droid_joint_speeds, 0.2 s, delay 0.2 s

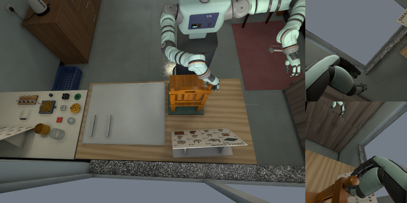R joints 92 23 -28 51 107 -105 15, 610 -11 1210, -2 4 -100, 51 86 2, 19, tips 13 21 104, 17 53 106, 3 53 105. L joints 51 101 -41 117 64 -65 80, 521 440 1163, 38 24 -90, -90 -16 -42, 23, tips 13 -22 105, 17 -57 105, 4 -57 105. Torso joints 294. Base. Camera 1012 -229 2007, -37 -12 -92, -2 99 -12

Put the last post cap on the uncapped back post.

[-0.06, 0.00, -0.01, 0.05, -0.03, 0.03, -0.01, 0.94, 0.000, 0.000, 0.000, 0.000, 0.000, 0.000, 0.000, 0.000, 0.000, 0.00, 0.00, 0.00, 0.00, 0.00, 0.00, 0.00, 0.72, 0.000, 0.000, 0.000, 0.000, 0.000, 0.000, 0.000, 0.000, 0.000, 0.000, 0.000, 0.000, 0.00]
